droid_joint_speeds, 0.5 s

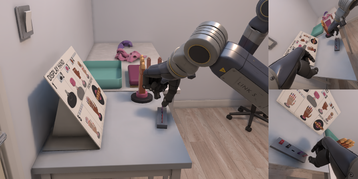R joints 22 25 -75 103 -13 -85 43, 459 -29 80, 13 -15 -98, 98 14 10, 7, tips 15 31 124, 16 63 126, 6 43 74, -10 41 66, -22 39 59. L joints 94 46 -65 114 83 -85 -35, 398 302 222, 15 -13 -98, -74 64 -20, 11, tips 15 -28 124, 15 -66 126, 6 -44 74, -10 -40 66, -21 -39 59. Torso joints 599. Base. Camera 273 883 494, 30 -87 -38, -94 -33 0

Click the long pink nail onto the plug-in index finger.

[0.05, -0.06, -0.05, -0.05, -0.08, 0.09, 0.02, 0.93, 0.000, 0.000, 0.000, 0.000, 0.000, 0.000, 0.000, 0.000, 0.000, 0.000, 0.000, 0.000, 0.000, 0.000, 0.000, 0.00, 0.00, 0.00, 0.00, 0.00, 0.00, 0.00, 0.88, 0.000, 0.000, 0.000, 0.000, 0.000, 0.000, 0.000, 0.000, 0.000, 0.000, 0.000, 0.000, 0.000, 0.000, 0.000, 0.000, 0.000, 0.000, 0.000]
